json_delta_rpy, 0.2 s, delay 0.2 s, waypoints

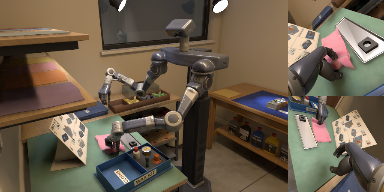R 436 -412 982, 0 0 -100, 78 62 0, 40, tips 15 19 125, 24 74 126, 6 75 126, -10 40 66, -22 39 60. L 555 -25 819, 0 0 -100, 3 100 0, 53, tips 15 -13 124, 23 -81 125, 6 -82 125, -10 -41 66, -22 -39 59. Base. Camera 955 988 1576, -49 -80 -35, -85 53 -3

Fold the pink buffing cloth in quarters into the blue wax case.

{"right": {"position": {"x": 0.6, "y": -0.2, "z": -0.2}, "rotation": {"roll": 0.0, "pitch": 0.0, "yaw": 0.7}, "thumb": {"thumb_x": 0.1, "thumb_y": -0.3, "thumb_z": 0.0}, "index": {"index_x": 0.0, "index_y": 0.4, "index_z": 0.0}, "middle": {"middle_x": 0.0, "middle_y": 0.1, "middle_z": 0.0}, "ring": {"ring_x": 0.0, "ring_y": 0.1, "ring_z": -0.5}, "little": {"little_x": 0.2, "little_y": 0.0, "little_z": 0.0}}, "left": {"position": {"x": 0.3, "y": 6.1, "z": -0.2}, "rotation": {"roll": 0.1, "pitch": -0.1, "yaw": 0.7}, "grip": 0.54, "thumb": {"thumb_x": 0.1, "thumb_y": -0.1, "thumb_z": 0.0}, "index": {"index_x": 1.0, "index_y": 1.4, "index_z": 0.1}, "middle": {"middle_x": 0.2, "middle_y": 2.5, "middle_z": 0.0}, "ring": {"ring_x": 0.0, "ring_y": 0.0, "ring_z": 0.1}, "little": {"little_x": 0.9, "little_y": 0.7, "little_z": 0.4}}, "base": {"forward": 0.3, "left": -0.1, "turn_left": 0.0}}
